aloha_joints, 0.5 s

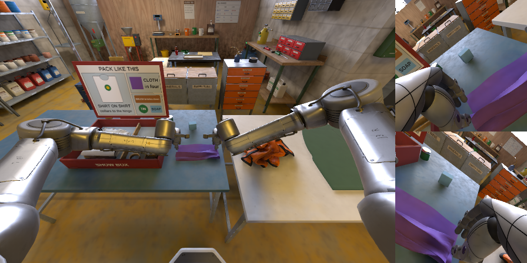R joints 87 47 -111 114 36 -59 112, 638 -102 93, -3 1 -100, 100 0 -3, 22, tips 15 32 134, 25 69 135, 7 70 135, -12 70 131. L joints 68 49 -88 115 34 -71 95, 639 113 94, -3 0 -100, -100 0 3, 22, tips 15 -32 134, 25 -70 135, 7 -70 135, -12 -70 132. Torso joints 705. Base. Head 0 42. Camera 140 0 650, 74 0 -67, 0 -100 0
[1.186, 0.851, -1.528, 2.000, 0.594, -1.246, 1.650, 0.21, 0.015, -0.032, 0.134, 0.025, -0.070, 0.135, 0.007, -0.070, 0.135, -0.012, -0.070, 0.132, 1.510, 0.824, -1.944, 1.997, 0.623, -1.027, 1.947, 0.21, 0.015, 0.032, 0.134, 0.025, 0.069, 0.135, 0.007, 0.070, 0.135, -0.012, 0.070, 0.131, 0.705, 0.000, 0.000, 0.000, -0.002, 0.733]

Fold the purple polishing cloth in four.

[1.167, 0.849, -1.536, 2.005, 0.564, -1.232, 1.644, 0.11, 0.017, -0.038, 0.134, 0.025, -0.066, 0.135, 0.007, -0.065, 0.135, -0.012, -0.062, 0.131, 1.491, 0.803, -1.944, 1.989, 0.596, -1.026, 1.948, 0.11, 0.016, 0.036, 0.134, 0.025, 0.063, 0.135, 0.007, 0.064, 0.135, -0.012, 0.064, 0.131, 0.705, 0.000, 0.000, 0.000, -0.002, 0.733]
